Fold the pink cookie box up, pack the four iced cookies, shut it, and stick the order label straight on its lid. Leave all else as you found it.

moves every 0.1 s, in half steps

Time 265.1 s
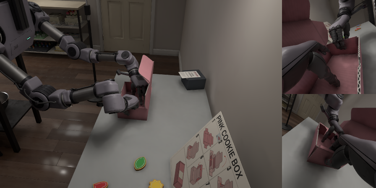C533 R487662460513595528537469587007t513534625i521554624m505558625r488545559l472541551e397634444 L498663482503590455452540578096t515510624i526396625m505396625r489460566l473462560e409621543

L497504503
L502504504
L505502504
L503504503
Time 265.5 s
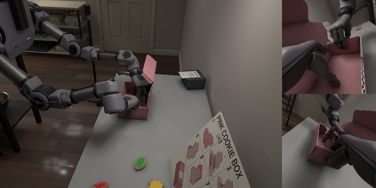C533 R487663460513595528537469587007t513534625i521554625m505558625r488545559l472541551e397634445 L499663482503589455452540578096t515510624i526396625m505396625r489460566l473462560e411618544

L503504503
L500504503
L500502503
hold
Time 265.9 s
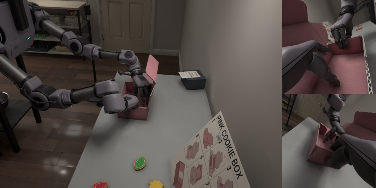C533 R487663460512595528537469587007t513534625i521554625m505558625r488545559l472541551e397634445 L500663482503589455452540578096t515510624i526396625m505396625r489460566l473462560e413614545

hold
hold
R485532505t503512497i500498499m500495498
R484536507t504515495i500496498m500494497
